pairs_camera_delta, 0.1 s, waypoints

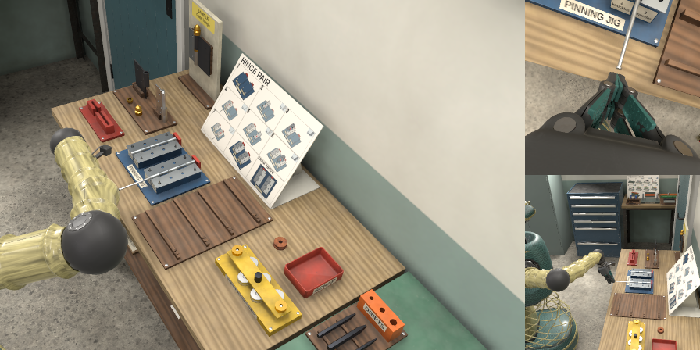R -445 53 1595, 21 56 80, 56 61 -56, 0. Base. Camera 1216, 9 -72 -69

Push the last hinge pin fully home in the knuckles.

position x=+17 y=-7 z=+9 rotation rx=-0.1 ry=+0.2 rz=-0.2 | base forward=-1 left=+0 turn_left=+0.0
